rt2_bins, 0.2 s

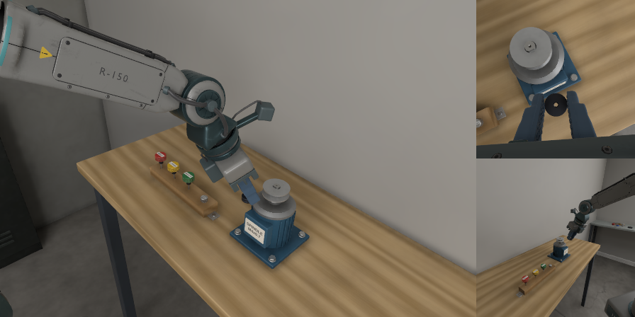R 240 -431 1036, 11 -44 -89, -97 -24 0, 25. Base. Camera -243 -315 1437, 82 -16 -55, -15 -99 5

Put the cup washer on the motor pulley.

0 149 98 132 128 126 133 255 128 128 128
